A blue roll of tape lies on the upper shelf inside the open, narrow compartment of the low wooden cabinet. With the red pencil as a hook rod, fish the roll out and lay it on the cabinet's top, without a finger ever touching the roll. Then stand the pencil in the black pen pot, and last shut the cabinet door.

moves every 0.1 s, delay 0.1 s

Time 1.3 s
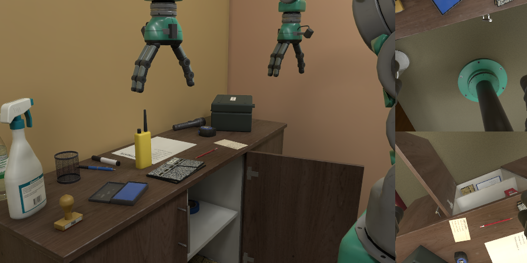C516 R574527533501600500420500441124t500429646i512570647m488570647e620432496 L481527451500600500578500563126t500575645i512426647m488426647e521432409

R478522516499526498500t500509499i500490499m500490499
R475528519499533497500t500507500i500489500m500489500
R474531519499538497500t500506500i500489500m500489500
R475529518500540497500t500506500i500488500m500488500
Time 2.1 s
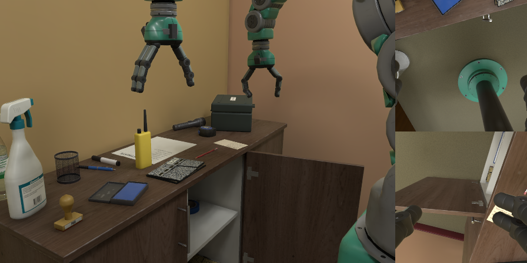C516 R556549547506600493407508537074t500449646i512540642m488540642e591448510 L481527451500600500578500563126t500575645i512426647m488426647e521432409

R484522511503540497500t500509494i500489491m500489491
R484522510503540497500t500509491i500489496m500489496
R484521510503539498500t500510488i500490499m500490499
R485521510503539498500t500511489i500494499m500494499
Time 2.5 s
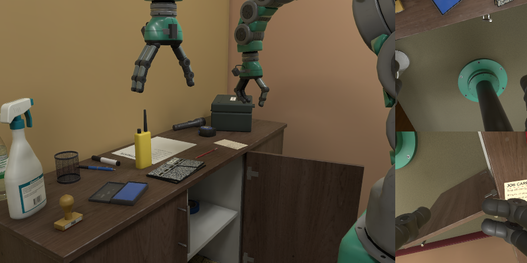C516 R549558551507599492444510582048t500461638i512526631m488526631e581458515 L481527451500600500578500563126t500575645i512426647m488426647e521432409

R486521509503540497500t500509493i500494500m500494500
R486519509504540497500t500507497
R486518509504540498500t500506500
R486519509504540498500t500505500i500498500m500498500
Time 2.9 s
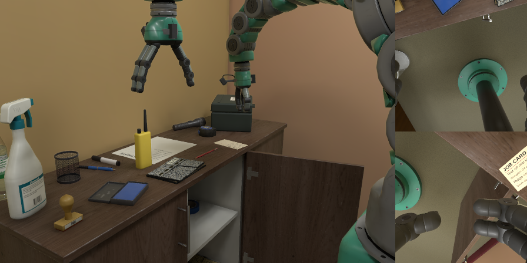C516 R543567556507599493500508600030t500472629i512519631m488519631e574466518 L481527451500600500578500563126t500575645i512426647m488426647e521432409

R486518508504540498500t500507500
R486517508503539498500
R486517508503539499500t500501500
R486517508504540499500t500501499i500498499m500498499
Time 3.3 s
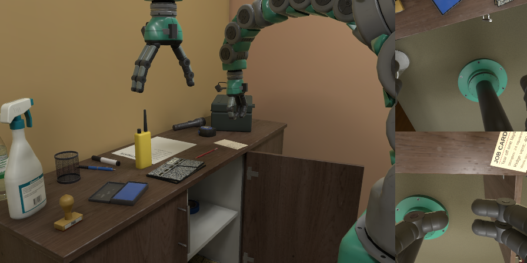C516 R537575560507600493556502583022t500479629i512518631m488518631e569475521 L481527451500600500578500563126t500575645i512426647m488426647e521432409

R486516508504540499500t500499500i500500499m500500499
R486515509504540499500t500502500i500501500m500501500
R485515509504540499500i500501500m500501500e487523499
R484513509503540500500
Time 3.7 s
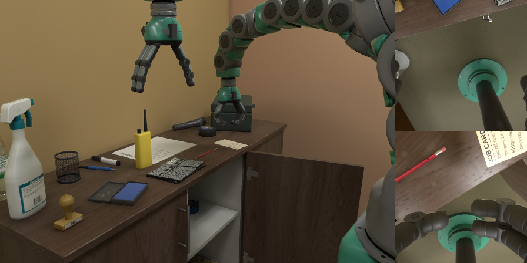C516 R531582564505600495593498537021t500480629i512518630m488518630e564483523 L481527451500600500578500563126t500575645i512426647m488426647e521432409

R484513509503540500500
R484513510504540500500 L500500500
R483512508504539501500
R484509508503535501500
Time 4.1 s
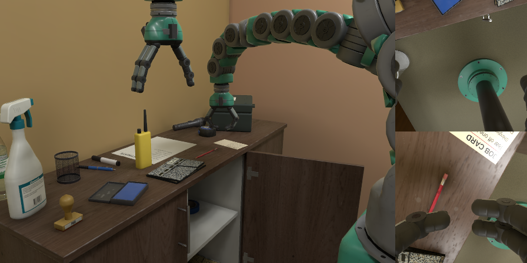C516 R524587568502600497598497478020t500481629i512518630m488518630e558494522 L481527451500600500578500563126t500575645i512426647m488426647e521432409

R486508507503530501500
R490505506502522501500
R494504504501513501500
R497501502501506500500
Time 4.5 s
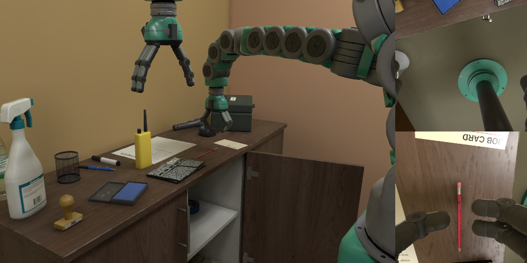C516 R519590571500600499582499442020t500481629i512518630m488518630e553503521 L481527451500600500578500563126t500575645i512426647m488426647e521432409

R499500500501502500500
hold
hold
R500505499
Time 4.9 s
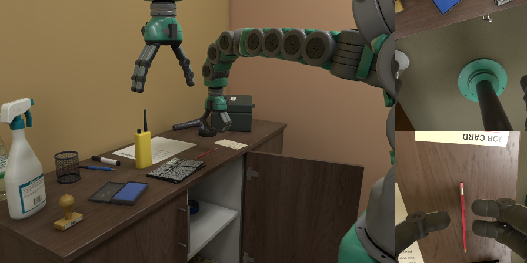C516 R518590571500600500580500440020t500481629i512518630m488518630e552505520 L481527451500600500578500563126t500575645i512426647m488426647e521432409

R500513498
R499523497
R498530497
R499531498
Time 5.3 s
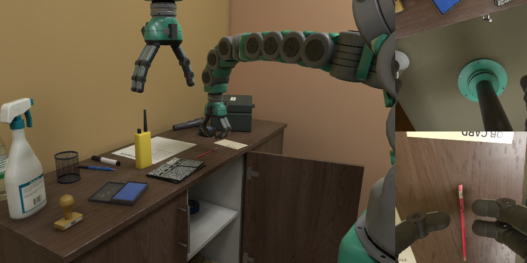C516 R518597570500600500580500440020t500481629i512518630m488518630e552508520 L481527451500600500578500563126t500575645i512426647m488426647e521432409

R500527498
R500519499
R500510500500499501500
R500504501
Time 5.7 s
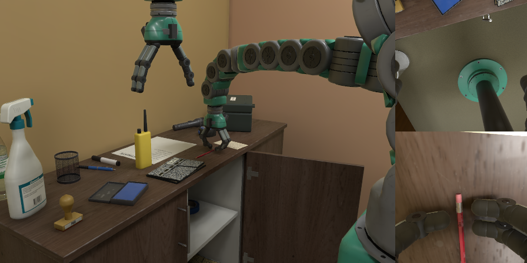C516 R518608569500600500580500440020t500481629i512518630m488518630e551515521 L481527451500600500578500563126t500575645i512426647m488426647e521432409

R500501500500500500500
hold
R499499500
hold
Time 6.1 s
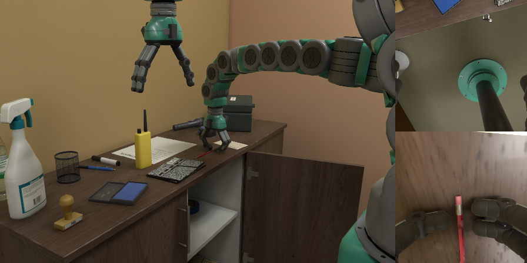C516 R518608569500600500580500440020t500481629i512518630m488518630e551516521 L481527451500600500578500563126t500575645i512426647m488426647e521432409

hold
R500501501
R500503501
R500505500
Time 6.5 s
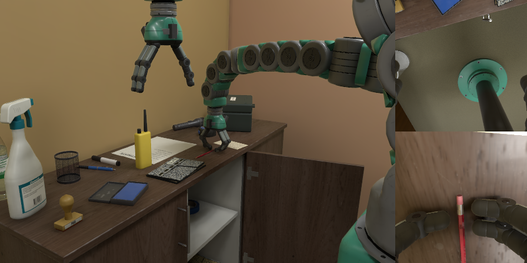C516 R517608570500600500580500440020t500481629i512518630m488518630e551516521 L481527451500600500578500563126t500575645i512426647m488426647e521432409

R500506500
R500500500
Rt500500501i500500501m500500501
hold
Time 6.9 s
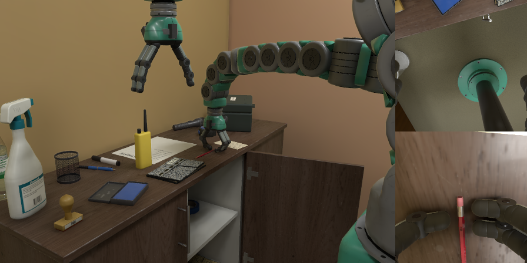C516 R517609570500600500580500440020t500481629i512518630m488518630e551517521 L481527451500600500578500563126t500575645i512426647m488426647e521432409

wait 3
Rt500503500i500497500m500497500
Rt500505500i500495500m500495500
hold
Rt500503500i500495500m500495500
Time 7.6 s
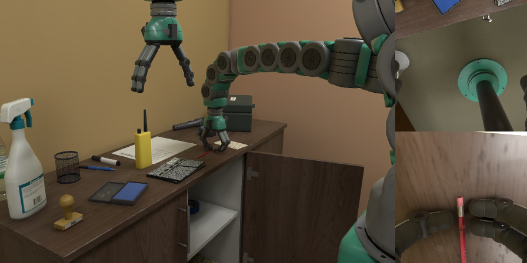C516 R517609570500600500580500440014t500484629i512515630m488515630e551517521 L481527451500600500578500563126t500575645i512426647m488426647e521432409

Rt500503500i500495500m500495500
Rt500503500i500495500m500495500
Rt500503500i500495500m500495500
Rt500503500i500495500m500495500
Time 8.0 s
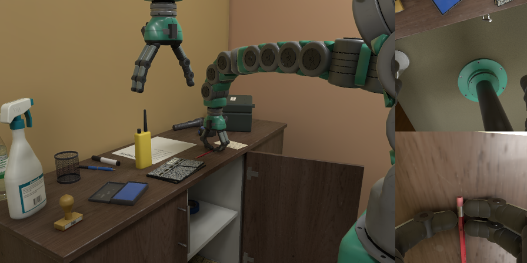C516 R517609570500600500580500440005t500488629i512509630m488509630e551517521 L481527451500600500578500563126t500575645i512426647m488426647e521432409

Rt500504500i500495500m500495500
Rt500502498i500499499m500498499
hold
Ri500499498m500499498
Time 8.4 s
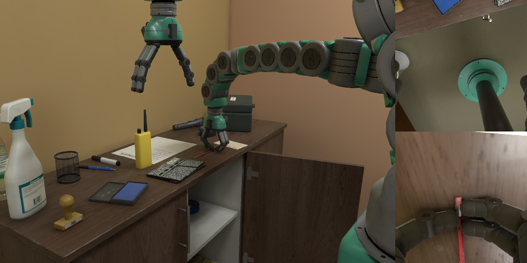C516 R517609570500600500580500440001t500489629i512507631m488507631e551516521 L481527451500600500578500563126t500575645i512426647m488426647e521432409

R500501500t500503499i500497499m500497499
hold
hold
Rt500516491i500493501m500493501
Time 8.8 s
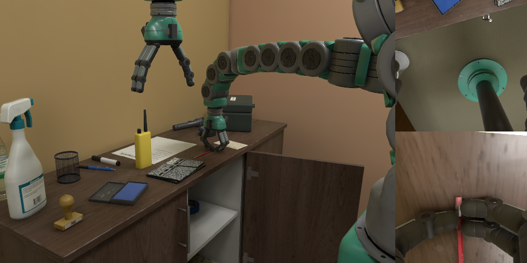C516 R517609570500600500580500440001t500489629i512507630m488507630e551517521 L481527451500600500578500563126t500575645i512426647m488426647e521432409

hold
hold
Ri500492498m500492498
hold
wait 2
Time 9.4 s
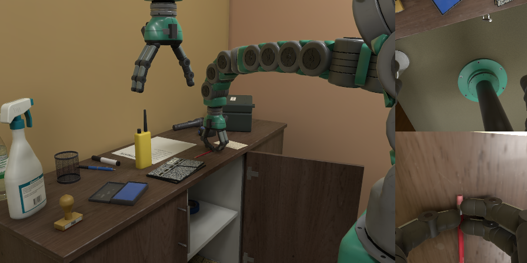C516 R517608570500600500580500440000t500491631i512507633m488507633e551516521 L481527451500600500578500563126t500575645i512426647m488426647e521432409

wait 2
R501501499t500506496i500493495m500493495
R501499499t500510493i500489493m500489493
R501494500t500515489i500486490m500486490
R503487500499498500500t500516488i500486491
R510479499496492500500
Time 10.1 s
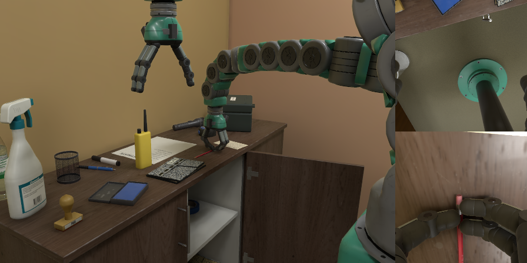C516 R518608569500600500580500440000t500490631i512507632m488506632e551515521 L481527451500600500578500563126t500575645i512426647m488426647e521432409

R520475498492485499500
R531473496488477499500
R537473493486470501500
R539478491487467504500
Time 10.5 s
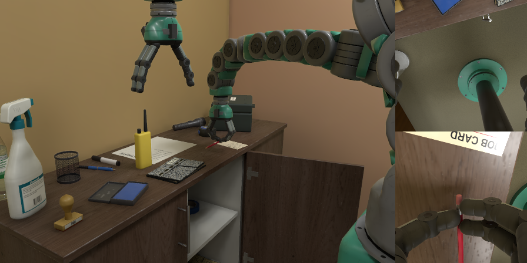C516 R526597568501599490591494459000t500490631i512507632m488506632e557506525 L481527451500600500578500563126t500575645i512426647m488426647e521432409

R537487487489466506500
R531497487494468509500
R527507485498471511500
R520513484502474513500
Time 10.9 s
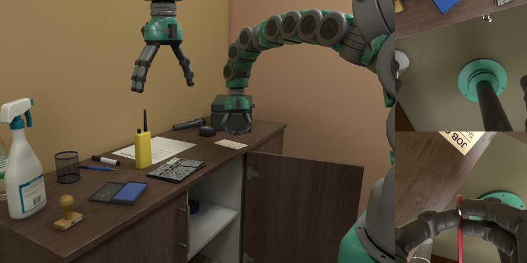C516 R540591563500597477600501506000t500490631i512507632m488506632e570494531 L481527451500600500578500563126t500575645i512426647m488426647e521432409

R515519485505477513500
R511522485507479513500
R508528485511480514500
R504531485515480515500
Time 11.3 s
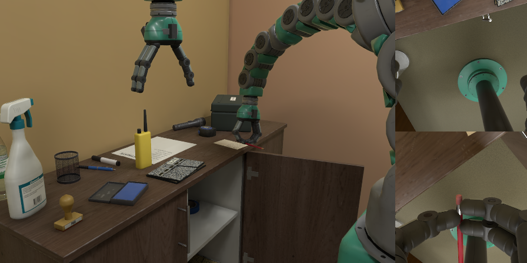C516 R547599556489598483589517541000t500490631i512507632m488506632e583488531 L481527451500600500578500563126t500575645i512426647m488426647e521432409

R501534486517482514500
R498537488519483514500t500517487m500487492
R495537489521484513500
R492536491523486512500
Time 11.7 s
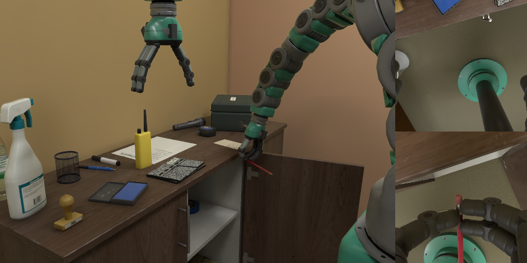C516 R547614551472596502570519569000t500490631i512507632m488506632e593493529 L481527451500600500578500563126t500575645i512426647m488426647e521432409

R490535492523488511500
R489534494524489511500
R486535497526489510500e490553494
R484536499528490509500e490563492
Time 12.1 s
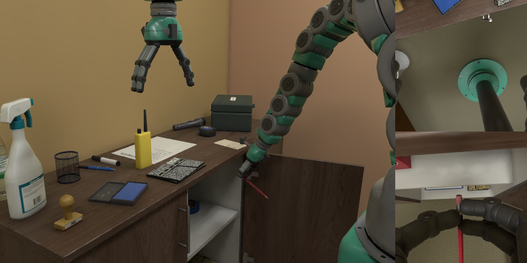C516 R542628548456586526553502585000t500491631i512507632m488506632e593508527 L481527451500600500578500563126t500575645i512426647m488426647e521432409

R483534503529492507500e483565488
R482530505529493506500
R481529507529494505500
R480526508528495505500
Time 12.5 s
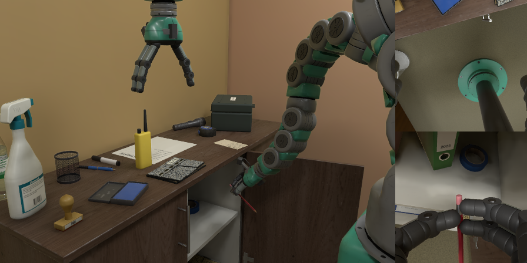C516 R535640550445569547543474587000t500491631i512507632m488506632e585534523 L481527451500600500578500563126t500575645i512426647m488426647e521432409

R480522509526496504500
R485515508519497503500
R491510504512498502500t500517486i500487492
R495504502
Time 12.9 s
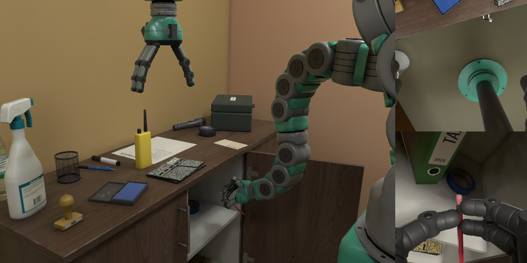C516 R527650554437543565538444574000t500491631i512507632m488506632e573557514 L481527451500600500578500563126t500575645i512426647m488426647e521432409

hold
hold
R496500505499501503500
R492499512498502507500
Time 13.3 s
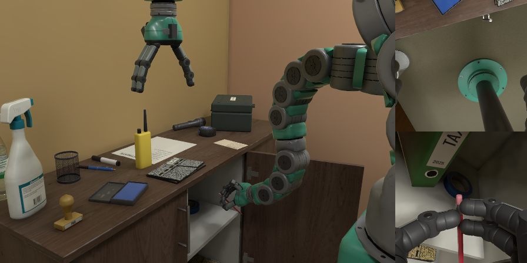C516 R526651555436539567538441571000t500491631i512507632m488506632e572560512 L481527451500600500578500563126t500575645i512426647m488426647e521432409

R487499522495504512500
R483498530492506516500
R479496535491506519500
R479496537491507520500
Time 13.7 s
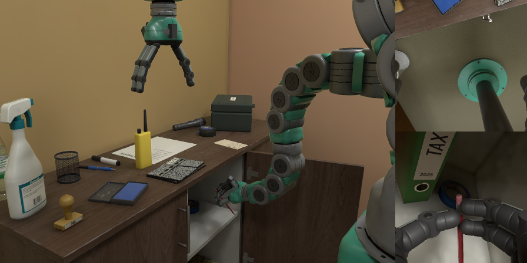C516 R520650564434533568551453572000t500491631i512507632m488506632e570564513 L481527451500600500578500563126t500575645i512426647m488426647e521432409

R479497538491507521500
R478497537490507521500
R478497537490507520500
R478497535491507519500
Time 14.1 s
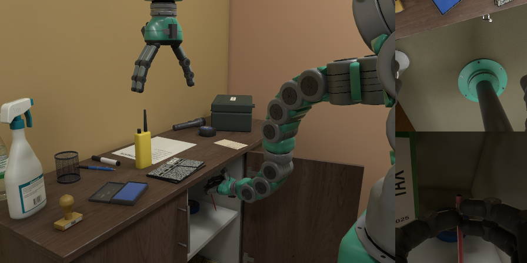C516 R511649580433521571568481571000t500491631i512507632m488506632e567573515 L481527451500600500578500563126t500575645i512426647m488426647e521432409

R480497530493505514500
R482500523494503508500
R483500518495502504500
R483500514496501500500
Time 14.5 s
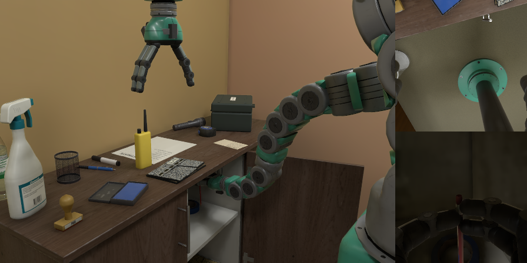C516 R503648592434515573574502567000t500491631i512507632m488506632e564581517 L481527451500600500578500563126t500575645i512426647m488426647e521432409

R484501512497500498500
R485501512497499498500
R490502508t500517485i500487493m500487493
R494500506e502501506
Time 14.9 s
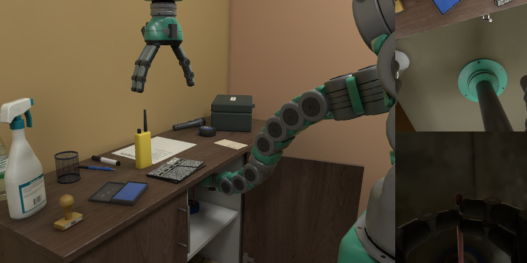C516 R496648599434519573575506566000t500491631i512507632m488506632e563583519 L481527451500600500578500563126t500575645i512426647m488426647e521432409

R497499503499500500500e502499506
Re501498503
hold
hold
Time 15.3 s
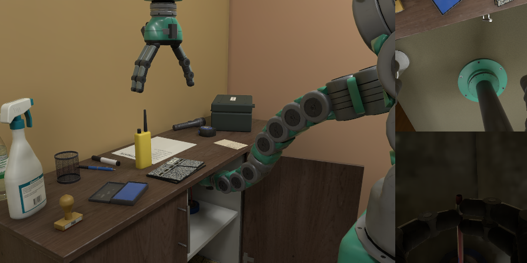C516 R494648600434520572575507566000t500490631i512507632m488506633e563583520 L481527451500600500578500563126t500575645i512426647m488426647e521432409

hold
hold
R500502501500501499500
R500503501499501499500
R499504500498501498500
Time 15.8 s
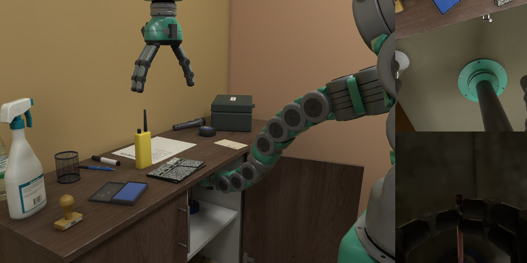C516 R494649601435521573575506566000t500490631i512507632m488506633e563584520 L481527451500600500578500563126t500575645i512426647m488426647e521432409

R500505500498502497500e499498501
R501506498499501498500e501500502
R503507497498499499500e503500502
R505507496498498499500t500518484i500488493m500488493e504499503
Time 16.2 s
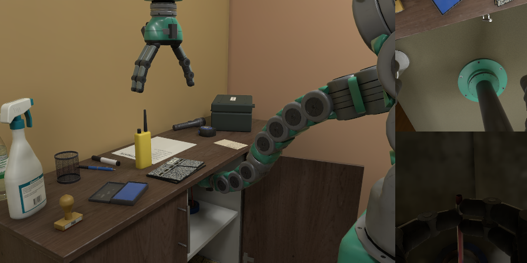C516 R494651600436524573576506565000t500490631i512507632m488506633e563583520 L481527451500600500578500563126t500575645i512426647m488426647e521432409

R506506494499497498500
R509505488501495496500
R513503483502493494500
R516503477503492492500
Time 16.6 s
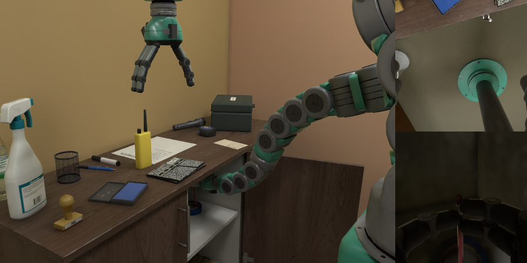C516 R497654596433527569573503569000t500491631i512507632m488506633e565582522 L481527451500600500578500563126t500575645i512426647m488426647e521432409

R516501476504492492500
R516501475504491492500
R516503475504490492500
R514502475504490492500
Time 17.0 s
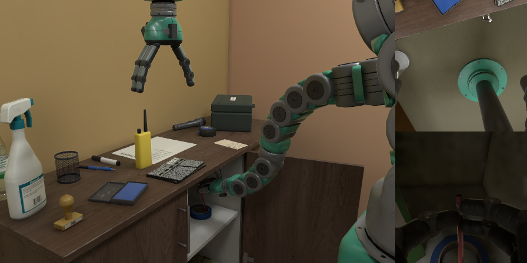C516 R504655585429532562563491577000t500491631i512507632m488506633e568574523 L481527451500600500578500563126t500575645i512426647m488426647e521432409

R512503475504490492500
R511503476504490493500
R511504476503489493500
R510503476503489493500
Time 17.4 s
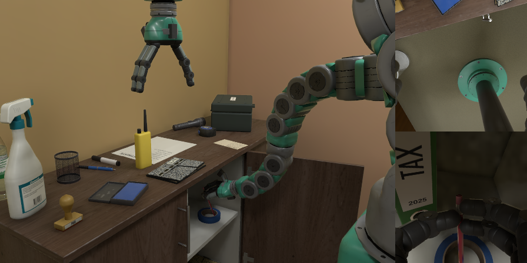C516 R509656574424537554550480584000t500491631i512507632m488506633e573569525 L481527451500600500578500563126t500575645i512426647m488426647e521432409

R509502478504489494500
R509503478504490494500
R510503479503491494500
R510502483502493496500t500518483i500488494
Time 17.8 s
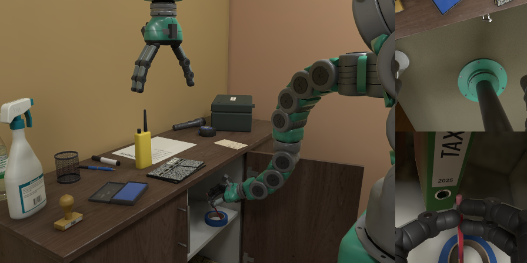C516 R513657564421542545535471589000t500491631i512507632m488506633e577566527 L481527451500600500578500563126t500575645i512426647m488426647e521432409

R509502487501495497500
R507502490
R505501495
hold
